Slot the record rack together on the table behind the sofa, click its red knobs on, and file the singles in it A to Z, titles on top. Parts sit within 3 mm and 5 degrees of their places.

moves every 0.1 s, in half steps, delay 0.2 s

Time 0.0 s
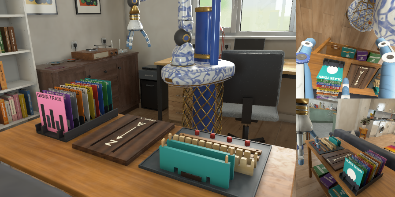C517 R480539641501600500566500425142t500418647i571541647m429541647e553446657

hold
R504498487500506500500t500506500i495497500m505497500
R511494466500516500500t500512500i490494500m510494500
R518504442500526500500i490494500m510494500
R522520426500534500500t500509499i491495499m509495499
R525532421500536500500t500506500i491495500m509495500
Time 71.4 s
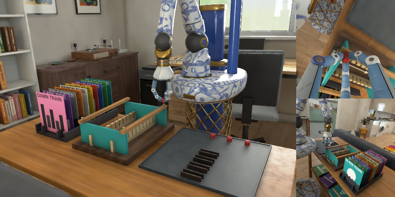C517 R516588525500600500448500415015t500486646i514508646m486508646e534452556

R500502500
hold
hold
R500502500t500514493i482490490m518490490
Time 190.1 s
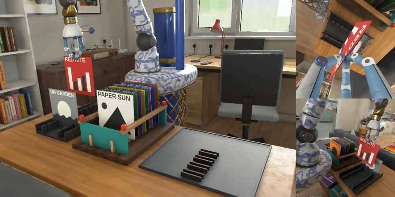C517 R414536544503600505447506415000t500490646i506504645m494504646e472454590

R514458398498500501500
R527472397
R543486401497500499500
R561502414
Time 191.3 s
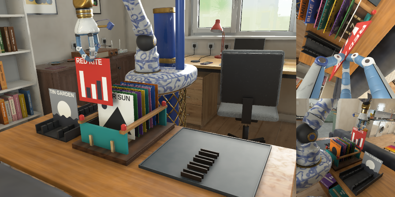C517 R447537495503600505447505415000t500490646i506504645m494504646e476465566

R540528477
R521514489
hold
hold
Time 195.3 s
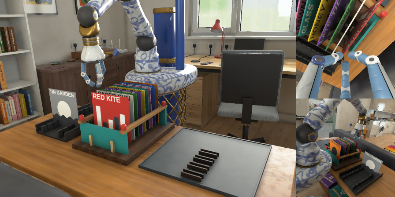C517 R446560495503600505452506413016t500484647i514508646m486508647e475469561

R416518564500502500500m501500500
R418518564500504500500
R416518564
R416518564501502502500
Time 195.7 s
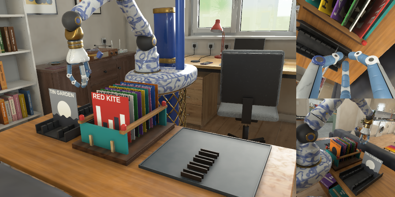C517 R426564510504600505450506414015t500485647i513508646m487508647e465468568

R418518564501502502500
R422518562
R426516557500502500500
R440512545
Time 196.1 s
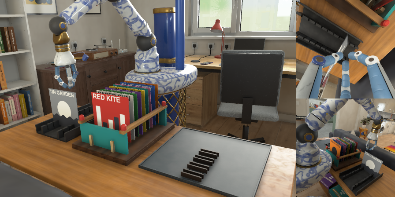C517 R410568523503600505449506414015t500485647i513508646m487508646e459469571

R458508531
R479504516501502502500
hold
hold
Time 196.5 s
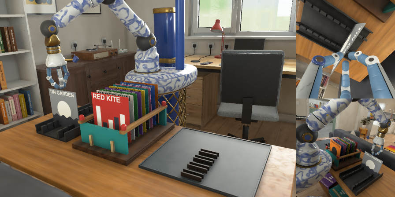C517 R398570532504600505448506415015t500485647i513508646m487508646e452471574

R502500499
hold
hold
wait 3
R502516499
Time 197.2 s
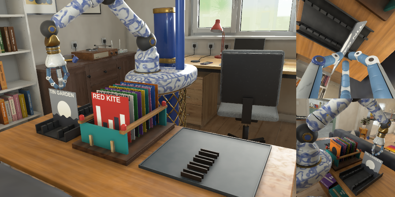C517 R398570531503600505448506415015t500485647i513508646m487508646e452471574

R502530499t500503500i498499500m502499500
R500528500t500505500i496498500m504498500
R500518500t500505500m504497500
R500510500t500505500i496497500m504497500
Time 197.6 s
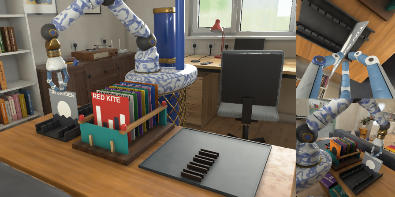C517 R398575531503600505448506415011t500487647i512507646m488507647e451473573

Rt500501500i496497500m504497500
Ri498498500m505497500
Ri501500500m505497499
Rt500505498i497498498m503498498
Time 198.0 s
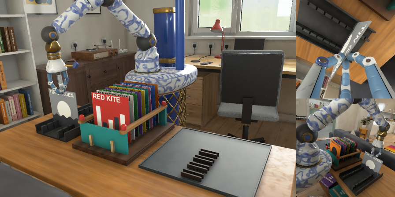C517 R398576531503600505448506415005t500489648i509506647m491506647e450473573

Rt500510496i492495495m507495495
R501496502t500513494i487492492m512492491
R504472500t500512493i487491491m513491490
R507446496t500512494i487491492m513491491
R515424490
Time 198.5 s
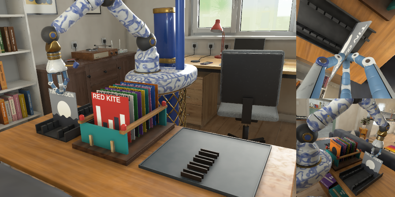C517 R398575531503600505448506415001t500491647i507505646m494505646e451472574

R526414480m512491492
R535416463
R541426449499500498500
R543438436
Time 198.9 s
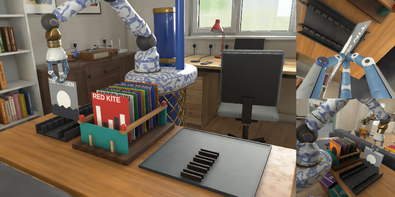C517 R402559528503600505448506415000t500491647i506505646m494505646e458467576

R546450428
R552462423
R559472424
R566480429
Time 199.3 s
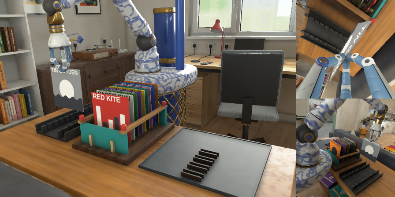C517 R411547516503600505448506415000t500491647i506505646m494505646e461467573

R575484436
R580490442
R582496445497500499500
R585502446
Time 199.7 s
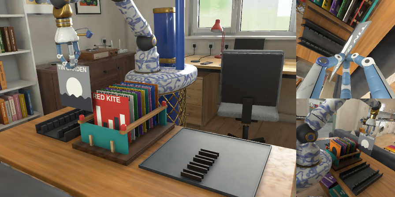C517 R425542500503600505448506415000t500491647i506505646m494505646e466469566

R586508448
R580512451
R571516456
R557520466
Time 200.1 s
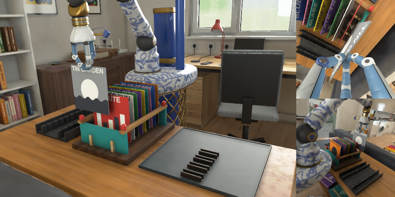C517 R446543487503600504448506415000t500491647i506505646m494505646e474472559

R537518476
R517510489
hold
hold
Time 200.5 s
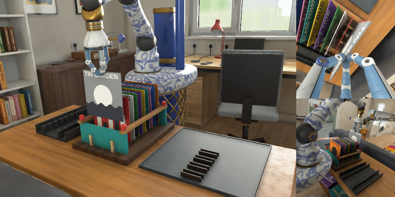C517 R457546481503600504447506415000t500491647i506505646m494505646e477474555

hold
hold
hold
hold
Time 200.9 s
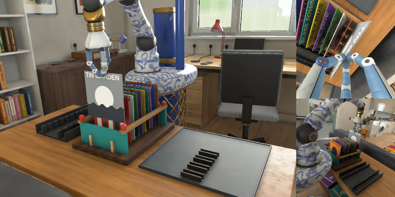C517 R457547480504600504448505415000t500491647i506505646m494505646e477474555

R498500501
hold
hold
R501498502
R501504502
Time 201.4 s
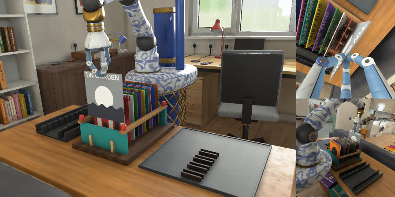C517 R457547480504600504448505415000t500491647i506505646m494505646e477474555

R501536502502498499500
R500568500
R502572499503500501500
R503556501
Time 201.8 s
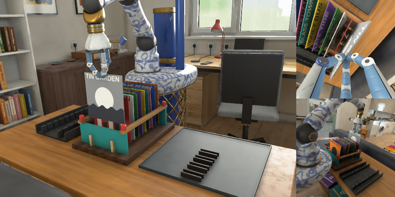C517 R457550481504600505448506415000t500491647i506505646m494505646e477475555

R501540502
R498528501
R500512500
R500502500
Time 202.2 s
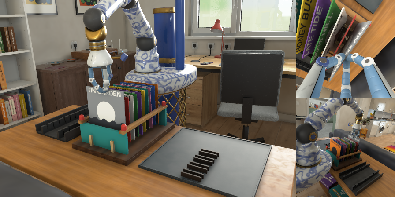C517 R457564481504600506448507415000t500491647i506505646m494505646e477478552

hold
hold
R500516500500496500500
R501532497500490500500t500509495i491494494m509493494
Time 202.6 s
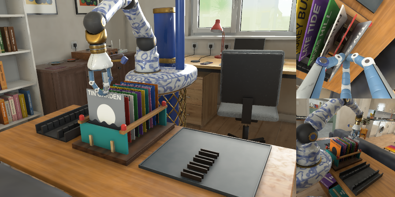C517 R457565481504600506448507415000t500491647i506505646m494505646e477478552

R501528497t500503498i497498498m503498498
R500514500t500499500i501500500m499500500
R501504502t500499500i501500500m499501500
Rt500498500i502501500m499501500
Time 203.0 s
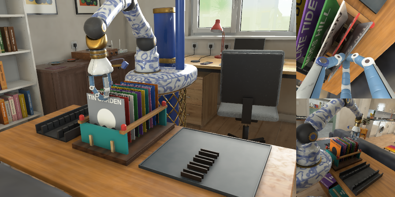C517 R457570480503600506452507413002t500490647i506506646m494505646e476480550

Rt500498500i502501500m498501500
Rt500497500i504502500m497502500
Rt500497500
Rt500498500i503501500m497501500
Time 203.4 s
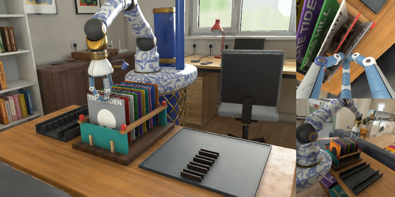C517 R457571480503600506452507413006t500488647i508506646m492506647e476480550

R500496500t500497499i503501500m496501500
R500494500t500498499
R500490500
R499484498i502500501m498500500
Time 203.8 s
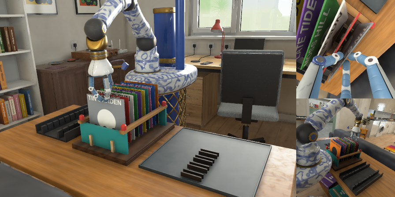C517 R458570480503600506452507413013t500484647i512508646m488508646e476480551

R500468500
R499450503
R501438502
R502432504t500497500i503501500m497502500
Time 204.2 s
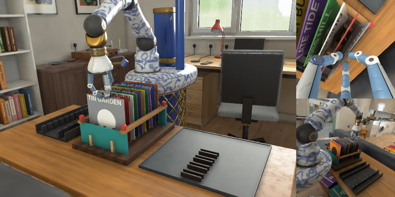C517 R457565480503600506452507413017t500483646i514508647m486508646e477478552

R513430520500500500500t500491500i508504500m492505500
R527432542t500489500i510506500m490506500
R543446568498502501500i508505500
R552468586498502501500
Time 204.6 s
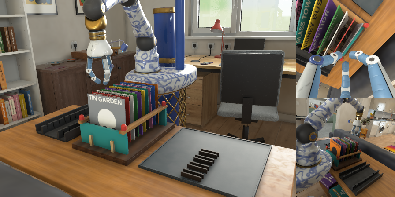C517 R458552482503600506452506413022t500481646i516509647m484509646e478474556

R557480594498502501500
R557484594498502501500
R559486595
R559486595500502500500
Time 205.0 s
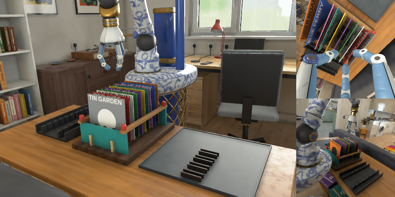C517 R469543499502600503451504413040t500472646i524514647m476514646e485458574

R558488594500502500500
R558488594500502500500
R557488590501502502500
R552488586501502502500
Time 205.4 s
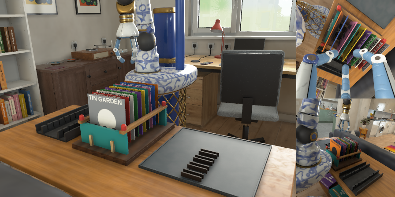C517 R483540523501600501449501414040t500472646i524514647m476514647e493448600

R543490568500502500500
R531492549
R516496526
hold
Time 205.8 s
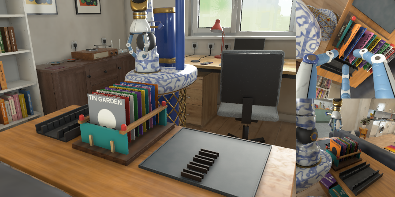C517 R492538538499600500448499414040t500472646i524514647m476514647e496447614

hold
hold
hold
R489502483495500503500t500502500i497498500m502499500
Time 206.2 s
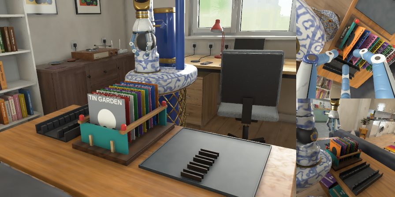C517 R494538541500600500448500414040t500472646i524514647m476514647e497447618

R478506462489500506500t500504500i496497500m504498500
R468524447486502507500t500504500
R461544439485502510500t500501500i497498499m502498499
R459554436483500511500t500505498i492496497m507496497
